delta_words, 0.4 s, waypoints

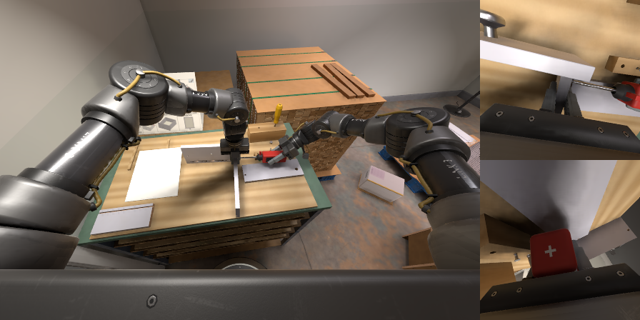R 138 576 457, -76 62 -20, 6 -24 -97, 42. L -21 560 430, 0 100 1, 100 0 6, 15. Base. Head 0 52. Camera 1514, 0 79 61, 100 0 0

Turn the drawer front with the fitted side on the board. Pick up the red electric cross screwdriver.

R left 6 up 1 near 1 tipaway 0 close 10 L right 1 up 1 tipaway 0 close 15 B500500500
